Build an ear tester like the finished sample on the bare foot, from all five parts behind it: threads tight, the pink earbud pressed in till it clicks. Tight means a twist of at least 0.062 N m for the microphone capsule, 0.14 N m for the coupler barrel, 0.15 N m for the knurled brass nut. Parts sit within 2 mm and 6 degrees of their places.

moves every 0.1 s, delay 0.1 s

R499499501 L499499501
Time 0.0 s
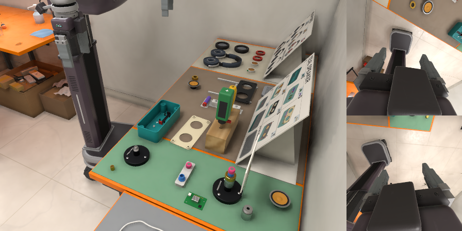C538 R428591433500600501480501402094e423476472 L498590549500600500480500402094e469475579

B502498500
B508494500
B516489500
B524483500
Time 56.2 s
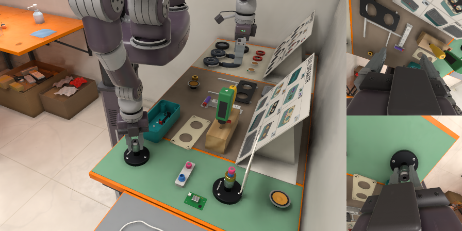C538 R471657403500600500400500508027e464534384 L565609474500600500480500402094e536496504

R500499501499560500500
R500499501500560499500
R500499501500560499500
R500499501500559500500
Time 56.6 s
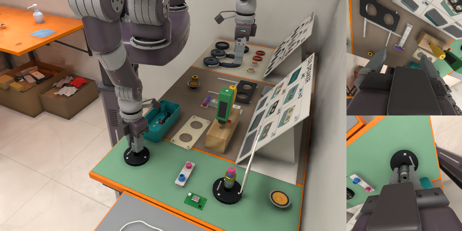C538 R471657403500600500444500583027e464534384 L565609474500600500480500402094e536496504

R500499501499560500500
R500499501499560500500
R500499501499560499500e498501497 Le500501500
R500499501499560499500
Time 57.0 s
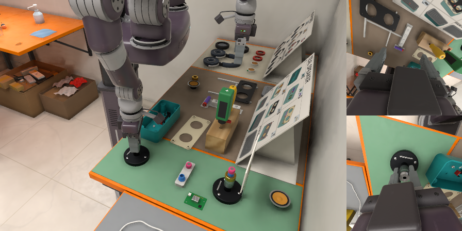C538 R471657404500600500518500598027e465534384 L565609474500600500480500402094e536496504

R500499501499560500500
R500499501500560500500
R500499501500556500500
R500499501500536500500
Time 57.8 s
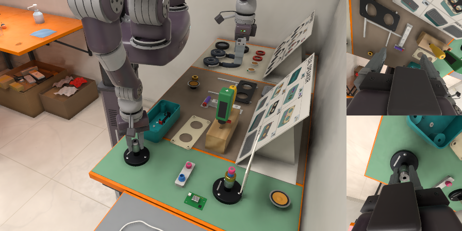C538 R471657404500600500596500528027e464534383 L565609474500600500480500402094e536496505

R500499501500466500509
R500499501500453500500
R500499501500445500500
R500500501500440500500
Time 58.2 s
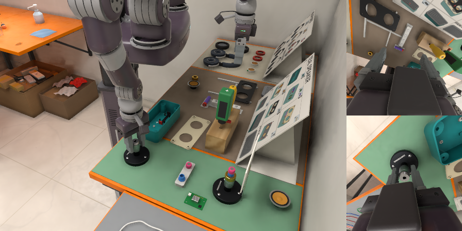C538 R471657404500600500568500573036e464534383 L565609474500600500480500402094e536496505

R500500500500441500500
R500499501500441500500
R500499501500440501500
R500499501500439501500
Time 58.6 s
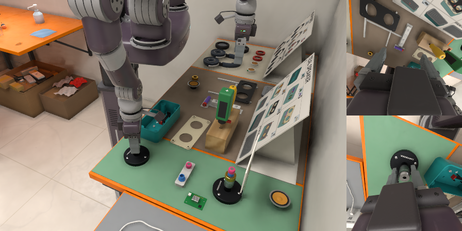C538 R471657404500600500474500597036e465534384 L565609474500600500480500402094e536496505

R500499501500440500500
R499499501500441500500
R499499501500440500500
R500499501500441500500
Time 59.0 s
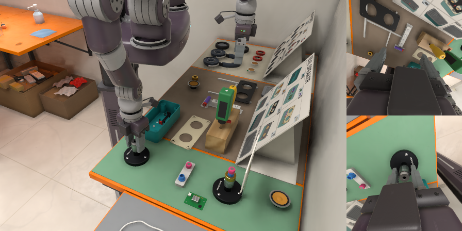C538 R470657404500600500413500550036e464534384 L565609474500600500480500402094e536496505

R500499501500441501500
R500499501500441501500
R500499501500439501500
R500500500500439501500
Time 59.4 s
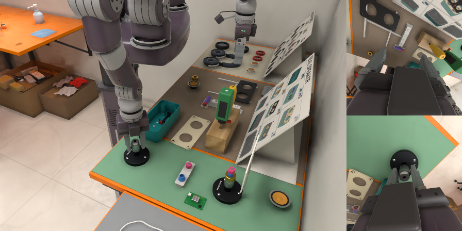C538 R471657404500600500407500464036e464534384 L565609474500600500480500402094e536496505

R500500500500440501500
R500499501500440500500
R500499501500441500500e498500497 Le500501500
R500499501500441501500
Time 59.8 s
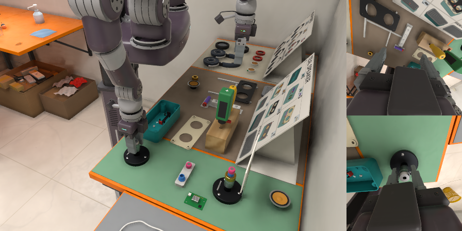C538 R471657403501600500470500405036e464534384 L565609474500600500480500402094e536496505

R500499501500444501500
R500499501500465500500
R500499501500488500500
hold
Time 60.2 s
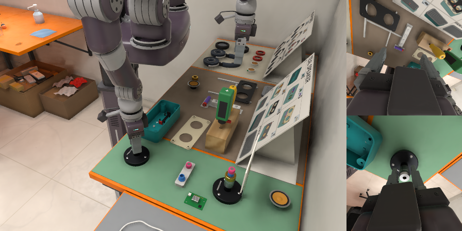C538 R471657403500600500534500406036e464534383 L565609474500600500480500402094e536496505

hold
R500500501500516500464
R500500501500534500500
R500499501499547500500
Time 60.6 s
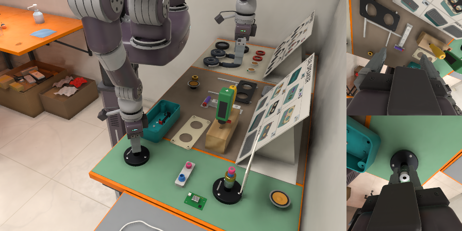C538 R471657404500600500511500401027e464534383 L565609474500600500480500402094e536496505

R500499501499555500500
R500499501500560499500
R500499501500560499500
R500499501500560500500
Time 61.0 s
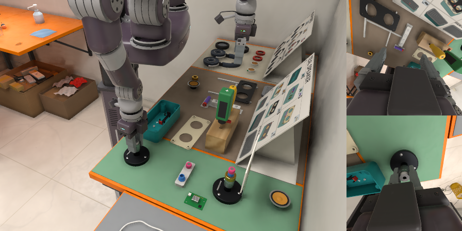C538 R471657403500600500440500420027e464534384 L565609474500600500480500402094e536496505

R500499501500560500500
R500499501499560499500
R500499501499560499500
R500499501500560500500
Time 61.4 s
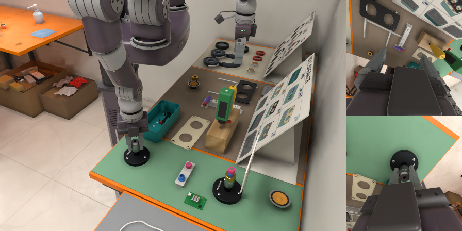C538 R471657403500600500400500496027e464534384 L565609474500600500480500402094e536496505

R500499501500560499500
R500499501500559499500
R500500501500560499500
R500500501500560499500
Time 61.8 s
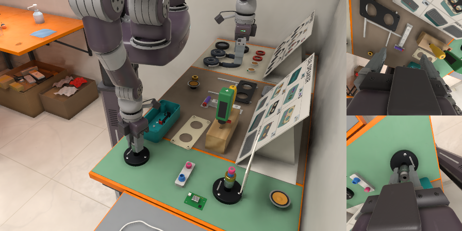C538 R471657403500600500435500576027e465534384 L565609474500600500480500402094e536496505

R500500501499560500500
R500499501499560500500e498502497 Le500501500
R500499501499560499500
R500499501499560499500
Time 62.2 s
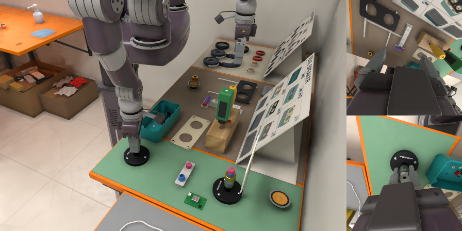C538 R471657404500600500519500598027e464534383 L565609474500600500480500402094e536496505

R500499501499559500500
R500500501500560500500
R500500501500557500500
R500500501499536500500
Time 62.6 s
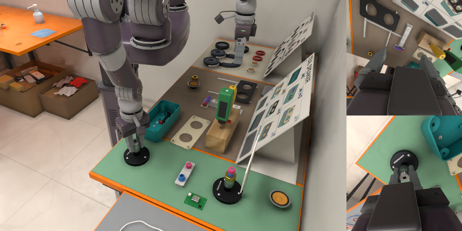C538 R471657404500600500588500548027e464534383 L565609474500600500480500402094e535496505

R500500501499514500500
hold
hold
R500500501500518500500
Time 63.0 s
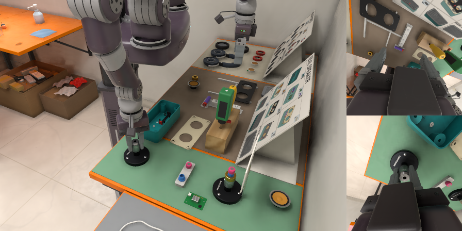C538 R471657403500600500596500528027e464534383 L565609474500600500480500402094e535496505

R500500501500532500500
R500499501500524500500
R500499501500509500500
hold
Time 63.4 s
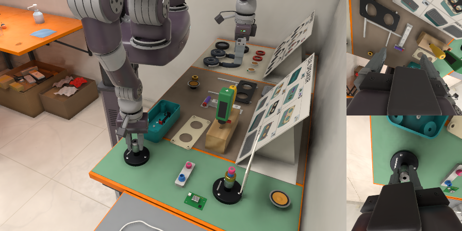C538 R471658404500600500600500498027e464534383 L565609474500600500480500402094e535496505

hold
R500499501500501500515
R500499501500501500513
hold
hold
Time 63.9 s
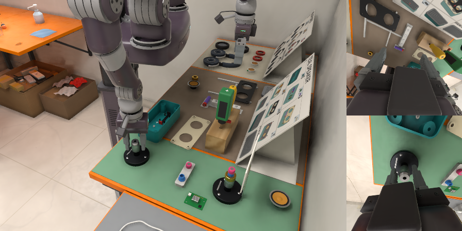C538 R471657404500600500600500497040e464534383 L565609474500600500480500402094e535496505

R500498500500499500500
R500492500500494500500
R500484501500488500500
R503472500500479500500
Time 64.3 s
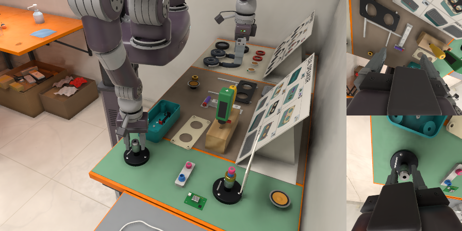C538 R471655403500600500600500503040e465530384 L565609474500600500480500402094e535496505

R508463496500470500500
R523468485500464500500
R538479475500459500500
R546491470500457500500
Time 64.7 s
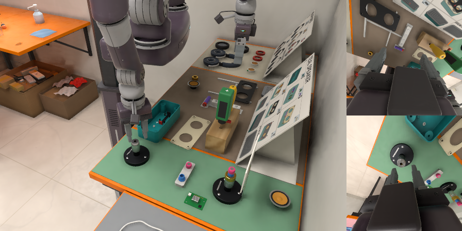C538 R475643400500600500591500541040e473518387 L565609474500600500480500402094e535496505

R549498467500454500500
R547506468500453499500
R545512469500454499500
R539519474500455499500
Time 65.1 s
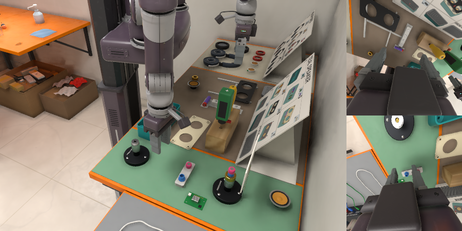C538 R495642386499600500546500589040e496515386 L565609474500600500480500402094e535496505

R531524479500456499500
R519525487499460500500e516526488 Le500501500
R508522495499464500500
R502517499499471500500
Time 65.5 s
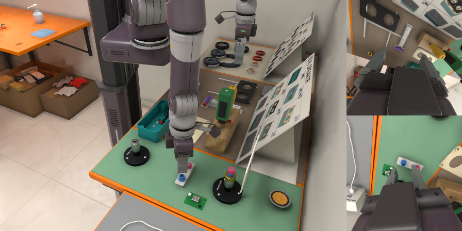C538 R508652377500600500485500599040e507525382 L565609474500600500480500402094e535496505

R500511500499479499500
R499505501500489499500
hold
hold
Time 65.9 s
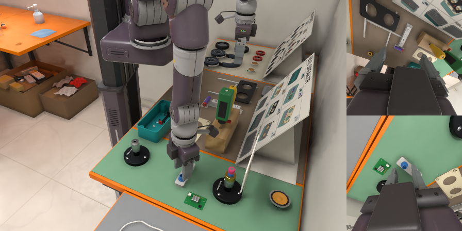C538 R509657377500600500454500589040e508530380 L565609474500600500480500402094e535496505

hold
R499504501499500500487
R498509502
R498512502
